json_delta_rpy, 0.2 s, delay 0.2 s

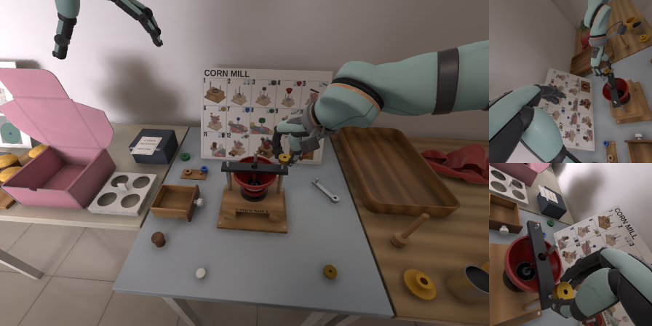R 528 -83 194, 0 0 -100, 82 58 0, 21, tips 13 21 104, 20 54 106, 5 55 106. L 516 198 410, 1 0 -100, -50 87 0, 81, tips 13 25 95, 18 -104 95, 3 -104 96. Base. Camera 182 1 499, 73 1 -68, 1 -100 0

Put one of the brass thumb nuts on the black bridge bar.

{"right": {"position": {"x": -0.9, "y": 0.2, "z": -0.4}, "grip": 0.07}}
